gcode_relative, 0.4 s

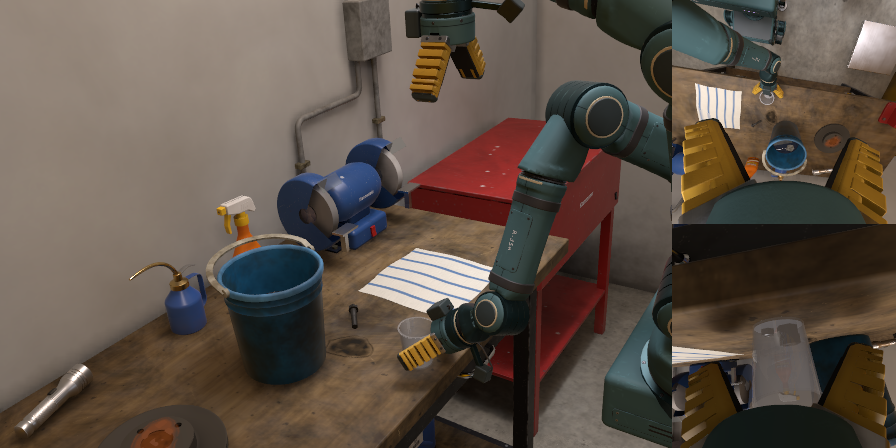R 500 197 42, 81 0 -59, 0 100 0, 87. L 386 258 536, 0 0 -100, 0 100 0, 87. Camera -59 1040 758, 60 -69 -41, -78 -61 -11

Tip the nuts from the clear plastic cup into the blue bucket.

T1 G91 G1 X-0.4 Y-0.1 Z0.3 A0.0 B0.0 C0.0 S45.6
T2 G91 G1 X0.0 Y0.0 Z0.0 A0.0 B0.0 C0.0 S87.0
